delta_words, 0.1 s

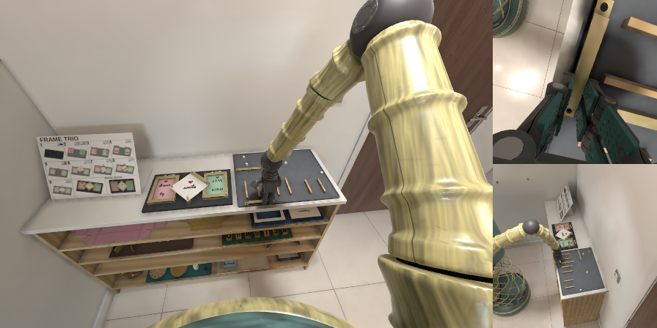R 98 692 563, 0 100 0, -12 0 99, 15. Base. Head -9 40. Camera 722, 0 65 76, 100 0 0

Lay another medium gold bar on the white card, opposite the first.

R up 14 tipaway 0 close 15 B500500500 E500500
